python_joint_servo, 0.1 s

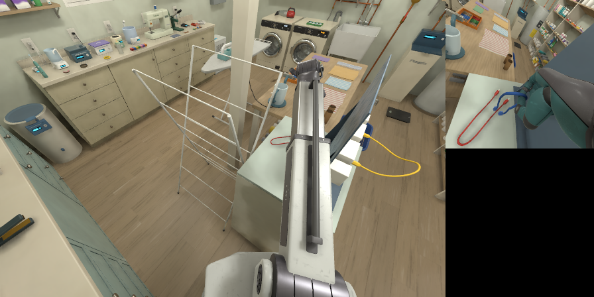R joints 13 106 199 -27 -79 53, 761 -239 1189, 8 3 -100, 41 -91 0, 0, tips 16 45 102, 20 53 103, 7 33 70, -8 29 64, -17 31 56. Torso joints 704. Base. Head 0 49. Camera 33 170 1682, 66 0 -75, 0 -100 0
arm.servo_j([0.232, 1.842, 0.199, -0.463, -1.375, 0.932])
arm.gripper.move(0.000)
arm.move_thumb(0.016, 0.045, 0.102)
arm.move_index(0.020, 0.053, 0.103)
arm.move_middle(0.007, 0.033, 0.070)
arm.move_ring(-0.008, 0.029, 0.064)
arm.move_little(-0.017, 0.031, 0.056)
torso.move(0.704)
base.move(0.000, 0.000, 0.000)
head.move(0.000, 0.849)

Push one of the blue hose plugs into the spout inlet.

arm.servo_j([0.216, 1.829, 0.161, -0.470, -1.375, 0.952])
arm.move_thumb(0.020, 0.059, 0.093)
arm.move_index(0.023, 0.040, 0.092)
arm.move_ring(-0.009, 0.029, 0.063)
head.move(0.000, 0.847)
